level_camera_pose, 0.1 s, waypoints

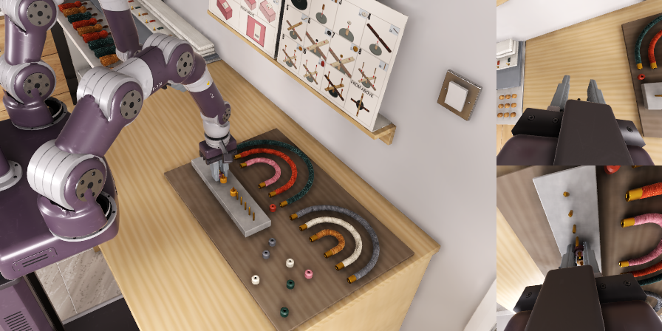R -82 924 980, 1 100 0, 86 -1 51, 18. L -202 770 1231, 49 72 49, 30 39 -87, 36. Base. Camera 973, 0 67 74, 100 0 0
R480731495501600500586499551018 L450693558549572549530539413036 B500500500

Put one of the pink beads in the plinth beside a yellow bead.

R480731495500600500586500551031 L449693558 B500499500
